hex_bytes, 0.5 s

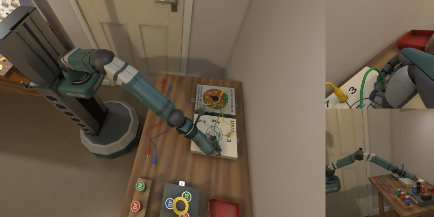R 208 706 232, 77 62 16, 19 2 -98, 0, tips 18 36 105, 19 53 106, 7 44 63. Base. Camera 1556, -5 85 52, 100 5 0

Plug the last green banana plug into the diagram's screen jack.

7BD8268487F380F81CFFF8028177D57F581083B800800800800800800
